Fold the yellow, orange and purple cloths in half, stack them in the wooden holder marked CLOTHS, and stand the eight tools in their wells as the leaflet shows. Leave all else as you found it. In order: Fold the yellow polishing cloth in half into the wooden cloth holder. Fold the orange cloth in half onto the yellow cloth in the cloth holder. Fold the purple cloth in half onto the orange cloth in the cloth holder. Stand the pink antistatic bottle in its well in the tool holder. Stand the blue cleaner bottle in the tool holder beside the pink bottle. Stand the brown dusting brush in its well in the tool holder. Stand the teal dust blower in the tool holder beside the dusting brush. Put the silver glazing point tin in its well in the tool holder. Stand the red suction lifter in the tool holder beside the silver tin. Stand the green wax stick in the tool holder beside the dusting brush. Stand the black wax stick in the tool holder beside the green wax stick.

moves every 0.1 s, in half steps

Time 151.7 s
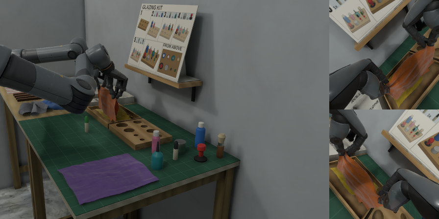C519 R451597582500600500570500571000t517533623i524548624m506544623r486543556e434568475 L426597619500600500407500463000t516464624i524448625m506449626r486457556e315565597

R490508521 L490508521
R490508519 L490506519
R492504515 L492504515
R495502511 L495504511
L497502508
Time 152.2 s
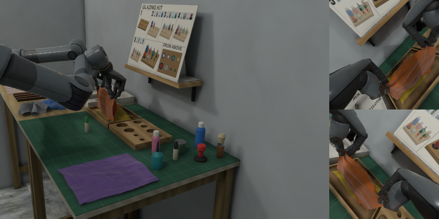C519 R448599587500600500570500571000t517533623i524548624m506544623r486543556e432567479 L424599624500600500407500463000t516464624i524448625m506449626r486457556e314565597

R500502504
R500500502 L500500502
hold
hold
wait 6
R500502500 L500502500
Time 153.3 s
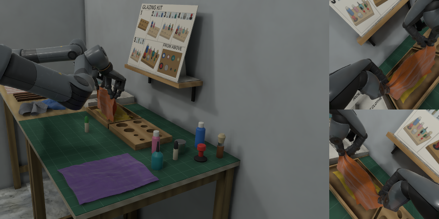C519 R448599587500600500570500571000t517533623i524548624m506544623r486543556e431567480 L424599624500600500407500463000t516464624i524448625m506449626r486457556e314565597

R498506498 L500506498
R498510498e504498496 L498514496
R500514498 L500518496
R502518498 L502522496
R504522498 L506524499
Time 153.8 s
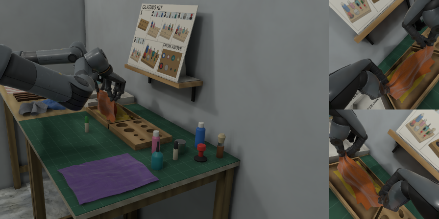C519 R448602587500600500570500571000t517533623i524548624m506544623r486543556e432568479 L424603624500600500407500463000t516464624i524448625m506449626r486457556e314566596

R510522503 L512524503
R517522508 L517524506
R521522510 L519524508
R521524510 L521522512
R519524510 L521522512
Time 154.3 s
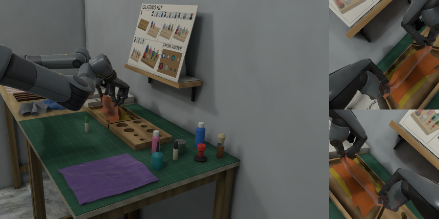C519 R452608589500600500570500571000t517533623i524548624m506544623r486543556e430568481 L428609626500600500407500463000t516464624i524448625m506449626r486457556e318569595

R519522510 L519520510
R519520510 L517520510
R519520510 L517520510
R517520512 L519522510
R517520512 L519522510
